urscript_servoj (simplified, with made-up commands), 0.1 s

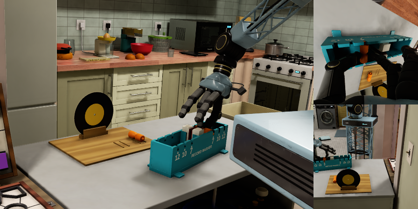R joints 38 60 40 89 -17 56 -117, 734 -62 109, -19 37 -91, -43 80 42, 26, tips 0 -25 175, 30 105 171, 0 24 178, -30 105 171. Torso joints 623. Camera -338 605 486, 88 -40 -25, -40 -92 7
servoj([0.6698, 1.0535, 0.6926, 1.5481, -0.3032, 0.9807, -2.0453])
rq_move(212)
set_thumb([0.000, -0.025, 0.175])
set_index([0.030, 0.105, 0.171])
set_middle([0.000, 0.024, 0.178])
set_ring([-0.030, 0.105, 0.171])
set_torso([0.623])

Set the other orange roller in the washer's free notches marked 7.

servoj([0.6561, 1.0029, 0.7023, 1.5545, -0.2958, 0.9921, -2.0170])
rq_move(193)
set_thumb([0.000, -0.032, 0.175])
set_index([0.030, 0.120, 0.161])
set_middle([0.000, 0.029, 0.178])
set_ring([-0.030, 0.120, 0.161])
